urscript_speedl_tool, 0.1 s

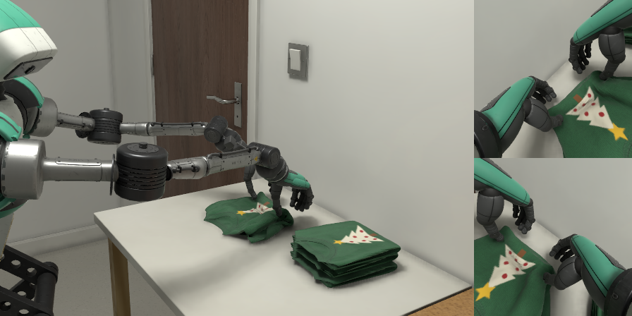R 132 548 1304, 0 98 19, 76 -13 64, 39, tips 15 20 124, 21 73 125, 4 74 125, -13 73 121, -28 75 109. L 78 550 1410, 14 98 -12, -98 12 -18, 40, tips 15 -19 124, 21 -75 125, 4 -74 125, -12 -74 122, -28 -76 109. Base. Camera 593, 0 30 95, 100 -1 0

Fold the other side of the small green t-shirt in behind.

speedl(in_tool([0.006, 0.012, -0.051, 0.00, 0.00, 0.00]), a=5) # right
rq_move(153) # right
set_thumb([0.000, 0.000, 0.000]) # right
set_index([0.000, 0.000, 0.000]) # right
set_middle([0.000, 0.000, 0.000]) # right
set_ring([0.000, 0.000, 0.000]) # right
set_little([0.000, 0.000, 0.000]) # right
speedl(in_tool([0.011, -0.005, -0.053, 0.00, 0.00, 0.00]), a=5) # left
rq_move(153) # left
set_thumb([0.000, 0.000, 0.000]) # left
set_index([0.000, 0.000, 0.000]) # left
set_middle([0.000, 0.000, 0.000]) # left
set_ring([0.000, 0.000, 0.000]) # left
set_little([0.000, 0.000, 0.000]) # left
set_base([0.000, 0.000, 0.00])
